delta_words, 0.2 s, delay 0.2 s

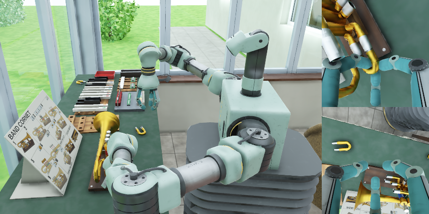R -51 516 1110, 0 100 0, -22 0 -97, 31, tips 0 -24 147, 21 12 147, -20 12 147. L -171 670 803, -23 87 43, 97 24 4, 15, tips 0 15 132, 16 -7 134, -13 -7 133. Base. Camera 735, 0 43 90, 100 0 0

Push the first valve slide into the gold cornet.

R away 1 tipaway 0 open 1t500499500i501500500m500500500 L down 3 away 11 cw 1 tipright 3 close 15t500492496i491500498m521503487 B500500500
